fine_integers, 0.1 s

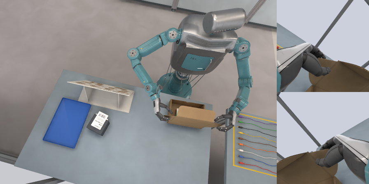R 615 -184 1069, 35 92 -18, 94 -35 0, 29, tips 15 25 125, 21 69 126, 4 70 125. L 617 127 1070, 34 -92 -18, -94 -34 -1, 32, tips 15 -23 124, 21 -70 125, 4 -71 125. Base. Camera 911 -370 2056, -39 -4 -92, -16 99 3
61507,-18449,106921,-16226,-11209,-13544,2927,1523,2526,12455,2121,6930,12572,435,6975,12541,61725,12742,107012,16131,-11339,13567,3243,1539,-2317,12397,2125,-7045,12504,409,-7074,12488,0,0,0

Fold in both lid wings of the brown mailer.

61496,-18421,106993,-16219,-11220,-13550,2024,1518,2886,12454,2121,6330,12572,435,6560,12557,61721,12780,106999,16131,-11338,13568,2605,1534,-2541,12396,2125,-6646,12504,409,-6674,12488,-6,-19,1
